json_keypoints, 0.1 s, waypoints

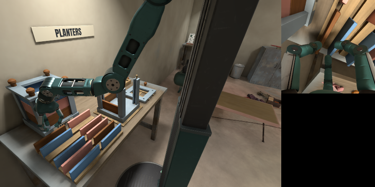R 545 104 895, 4 12 -99, -94 33 0, 34, tips 0 -25 152, 22 13 152, -22 13 152. Base. Camera 17 504 1398, 16 -85 -50, -97 -22 6
{"arm": {"points": [540.4, 89.5, 1013.6, 570.4, 94.6, 894.4, 519.4, 112.6, 894.6], "thumb": [0.0, -25.2, 152.3], "index": [21.7, 12.5, 152.0], "middle": [-22.4, 12.9, 152.4]}, "base": [0.0, 0.0, 0.000]}

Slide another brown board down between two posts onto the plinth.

{"arm": {"points": [553.5, 102.4, 983.3, 583.7, 111.0, 864.4, 532.2, 126.6, 864.6], "thumb": [0.0, -25.2, 151.9], "index": [22.0, 12.1, 152.0], "middle": [-23.5, 13.4, 153.1]}}
